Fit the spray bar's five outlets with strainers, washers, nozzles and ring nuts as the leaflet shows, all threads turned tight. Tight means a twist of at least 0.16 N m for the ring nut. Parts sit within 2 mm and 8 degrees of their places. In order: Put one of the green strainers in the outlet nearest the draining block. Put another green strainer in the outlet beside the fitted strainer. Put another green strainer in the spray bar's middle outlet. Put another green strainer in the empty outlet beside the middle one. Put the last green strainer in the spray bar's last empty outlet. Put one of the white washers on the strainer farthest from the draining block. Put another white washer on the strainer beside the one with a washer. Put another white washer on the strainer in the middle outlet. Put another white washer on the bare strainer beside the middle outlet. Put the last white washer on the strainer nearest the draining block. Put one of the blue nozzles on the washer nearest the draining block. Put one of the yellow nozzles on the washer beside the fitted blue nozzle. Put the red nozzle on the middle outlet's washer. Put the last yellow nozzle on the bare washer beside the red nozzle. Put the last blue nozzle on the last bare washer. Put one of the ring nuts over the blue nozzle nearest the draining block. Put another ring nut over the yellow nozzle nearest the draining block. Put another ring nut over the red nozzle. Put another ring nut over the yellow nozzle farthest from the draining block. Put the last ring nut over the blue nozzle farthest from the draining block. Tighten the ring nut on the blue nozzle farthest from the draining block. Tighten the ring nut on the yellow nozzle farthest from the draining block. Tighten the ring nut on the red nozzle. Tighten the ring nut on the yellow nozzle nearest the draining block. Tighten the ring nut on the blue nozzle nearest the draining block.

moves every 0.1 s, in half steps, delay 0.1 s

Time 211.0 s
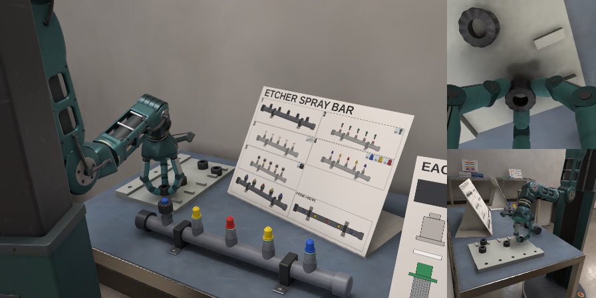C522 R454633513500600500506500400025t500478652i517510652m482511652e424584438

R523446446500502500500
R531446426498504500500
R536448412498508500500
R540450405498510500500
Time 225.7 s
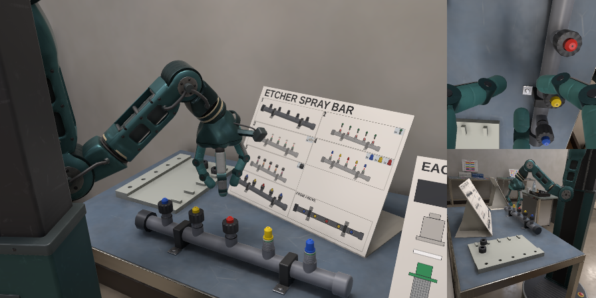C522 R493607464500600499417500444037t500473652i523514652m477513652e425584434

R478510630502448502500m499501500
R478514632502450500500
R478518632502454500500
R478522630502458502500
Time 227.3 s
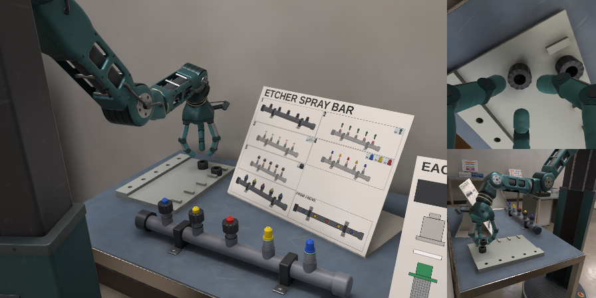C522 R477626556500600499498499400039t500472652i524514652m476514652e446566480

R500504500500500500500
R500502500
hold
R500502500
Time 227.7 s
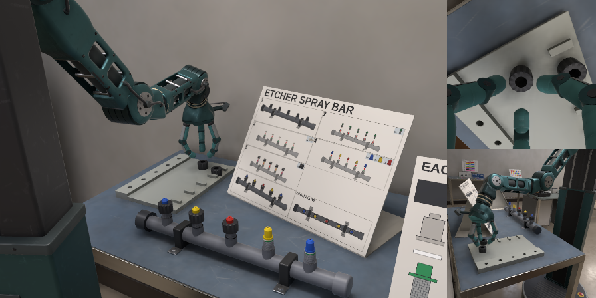C522 R477626556500600500498500400039t500472652i524514652m476514652e446566480

R500516500
R500532500
R500536502
R500530500
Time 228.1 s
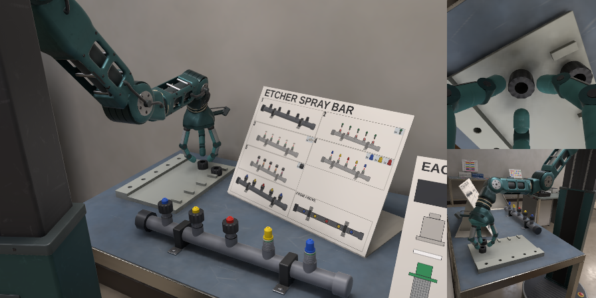C522 R477631556500600499498499400039t500472652i524514652m476514652e446566480

R500520500
R500512500
R500506500
hold
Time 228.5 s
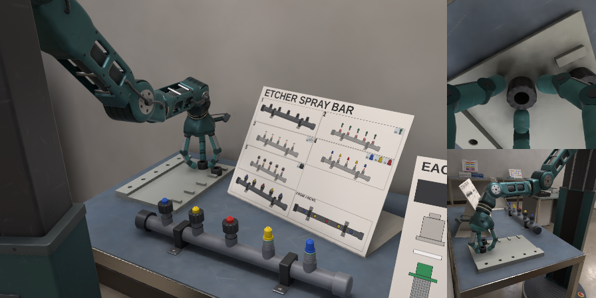C522 R477635556500600499498499400039t500472652i524514652m476514652e447565481

hold
Rt500502500i498499500m501499500
Rt500504500i496498500m503498500
hold
Rt500504500i496498500m503498500
Rt500504500i496498500m503498500
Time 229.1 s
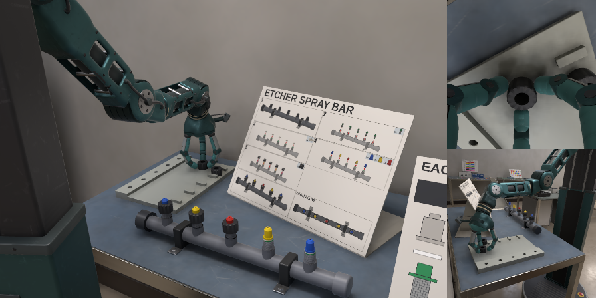C522 R477635556500600500498500400033t500476652i521512652m478513652e447565481

Rt500504500i496498500
Rt500499500i501500500m500500501
Rt500505498i492496496m507496497
Rt500511495i485491492m514492493
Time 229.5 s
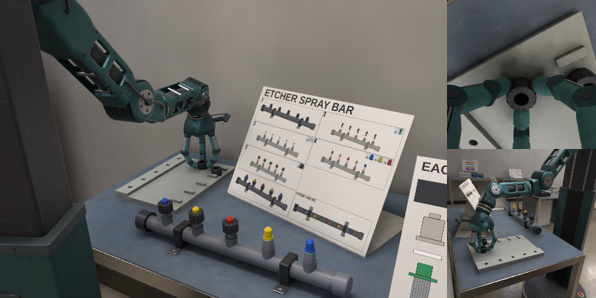C522 R477635556500600500498500400029t500477652i519511653m479512653e447565481

Rt500516492i479488488m520489489
Ri481489489
Rt500512494i484491491m515491492
Rt500509496i487492493m512493494
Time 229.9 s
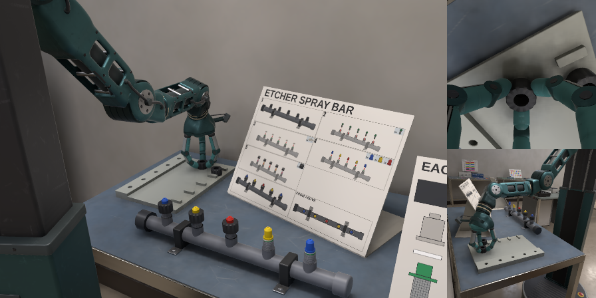C522 R477635556500600500498500400025t500479651i517510652m481511651e447565481

hold
Rt500510496
R500498500i487492494
R500488500
R501476496500498500500
R503466475500494500500
R503462448500492500500
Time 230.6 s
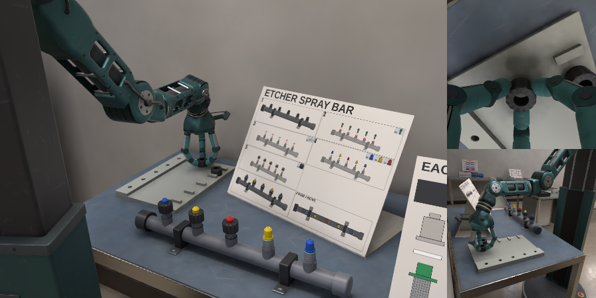C522 R477632556500600500499500400026t500479651i518510652m481511651e446565480

R505460421500490500500t500511496i486491493m513492494
R509460402500488500500t500512495i484490491m515491492
R514462388498490500500t500514494i482489490m517490491
R521466381498494502500t500515493i481489489m518489490
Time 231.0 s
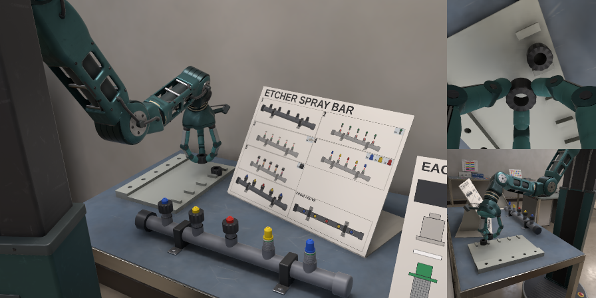C522 R478624541501600501506501400026t500479652i518510652m481511651e444574467

R526470377498500502500
R531474374498506500500
R536478375498512500500
R538482377496516501500
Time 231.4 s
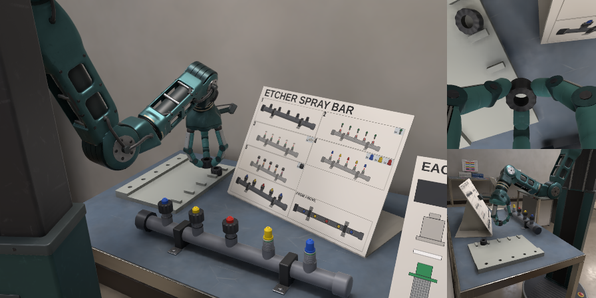C522 R484617515500600501506501400025t500479652i517510652m481511651e440580452

R542484376496520501500
R543486378498524500500
R545486379498528500500
R544488377498528500500
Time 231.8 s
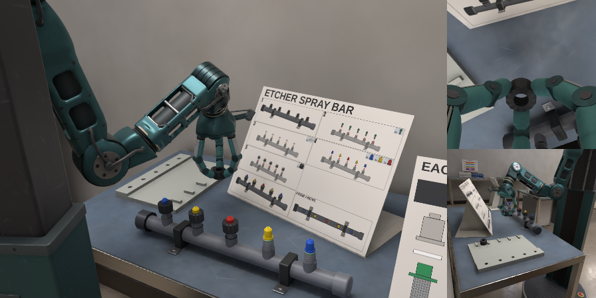C522 R492613488500600501492501400025t500479652i517510652m481511651e438582442

R546488377498530500500
R544488377498532500500
R546488377498532500500
R547490379498530500500
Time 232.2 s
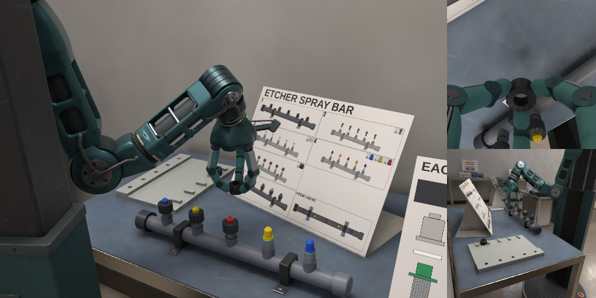C522 R502610463500600501470501405025t500479652i517510652m481511651e439582436

R543492390496526501500
R536494404498524500500
R530496422498518500500
R522500442498514500500
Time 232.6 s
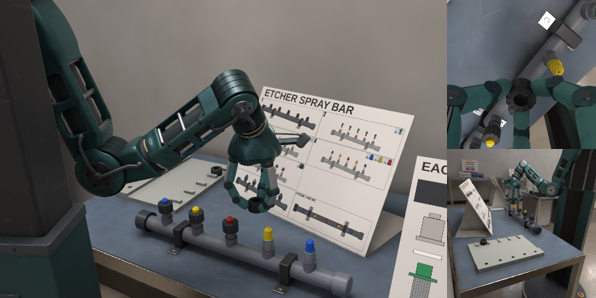C522 R511608439500600501452501412025t500479652i517510652m481511651e445581430

R515506464
R506508482498504498500t500510496i488492494m512492494
R503506495i488492494m512492494
Ri487492494m512492494
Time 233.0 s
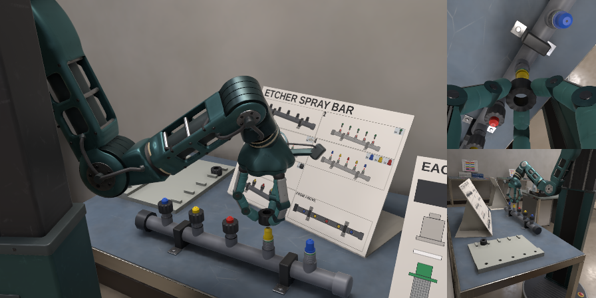C522 R515609430500600500446500416025t500479652i517510652m481511651e447580428

Rm512492494
hold
R500502500
R500512500
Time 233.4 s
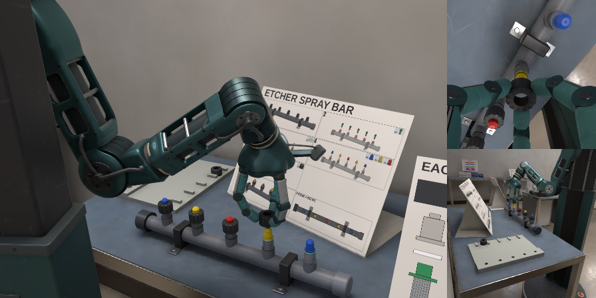C522 R515610430500600500446500416026t500479652i518510652m481511651e447580428

R500524498
R500530498
R500530500
R498526500
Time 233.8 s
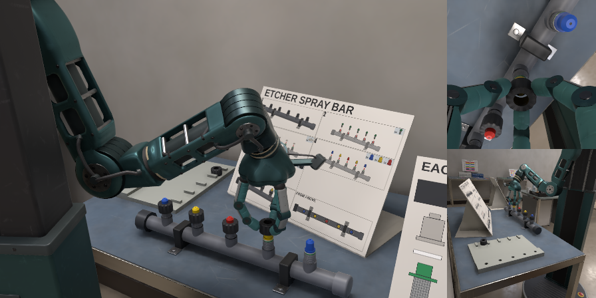C522 R515614430500600500446500416026t500479652i518510652m481511651e446580428

R500520500
R500514500
R500510500
R500506500
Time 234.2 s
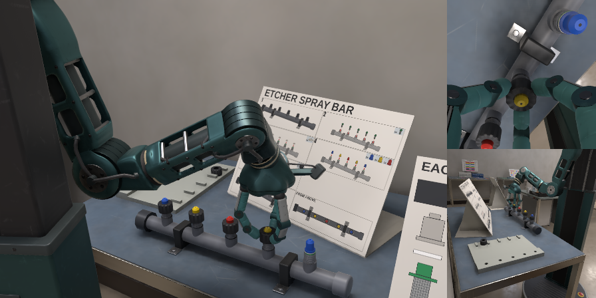C522 R515619430500600500446500416026t500479652i518510652m481511651e444581429

R500506500500504500500
R500504500500530500500
R498502500500560500500i487491493m512492494
R498502500500574500500t500512495i486490492m514490493
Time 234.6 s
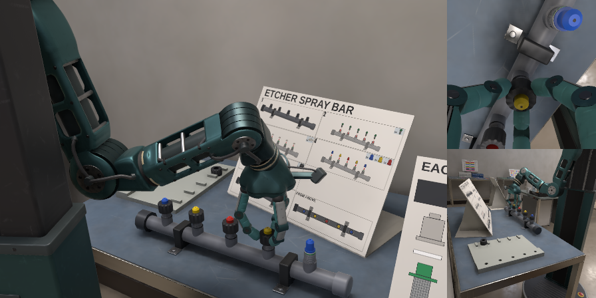C522 R515619430500600500434500425026t500479652i518510652m481511651e443581429

R498502500500576500500t500513494i484489490m516489491
R498502500500576500500t500515493i482488489m518488490
R500502500500570498500i482488489m518488490
R500500500500544498500i482488490m517488490
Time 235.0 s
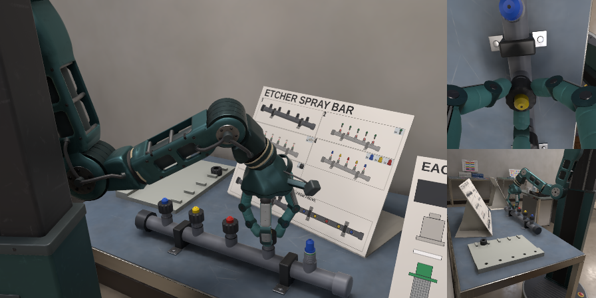C522 R515620430500600500404500471025t500479652i517510652m481511651e437583431

Ri482488490m518488490
R500502500500504500500t500512495i485490492m515490492
Rt500510496i488492494m512491494
Ri487491493m513491493
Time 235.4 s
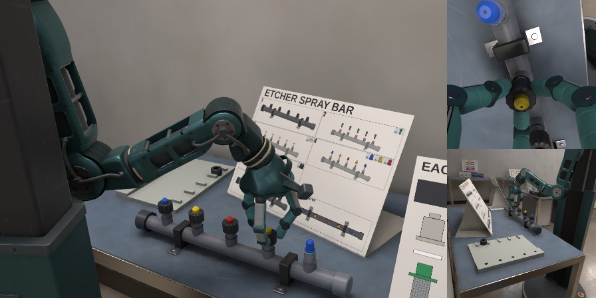C522 R515620430500600500401500484025t500479652i517510652m481511651e435583432

Rt500509497i489493495m510493495
R500502500500502500500t500503499i496497499m504497499
R500502500500504502500t500499500i501500500m499500500
R500502500498504502500
R500500500500504500500t500498500i501501500m499501500
